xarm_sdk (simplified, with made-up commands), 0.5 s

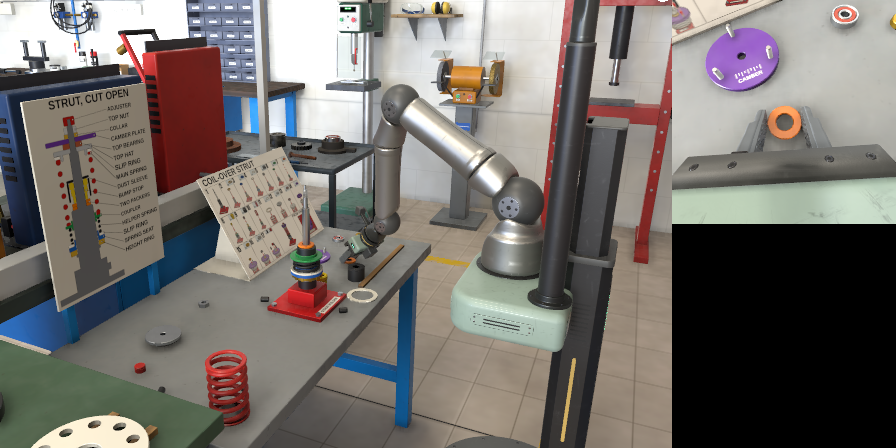R 567 -207 739, 66 -26 -71, -37 -93 -1, 40. Base. Camera -172 1387 1483, 41 -84 -34, -90 -44 -1
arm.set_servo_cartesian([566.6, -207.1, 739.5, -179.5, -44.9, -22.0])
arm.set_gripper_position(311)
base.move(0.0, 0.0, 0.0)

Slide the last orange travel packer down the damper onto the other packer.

arm.set_servo_cartesian([564.9, -170.2, 824.5, -180.0, -44.8, -21.0])
arm.set_gripper_position(3)
base.move(0.0, 0.1, 0.0)
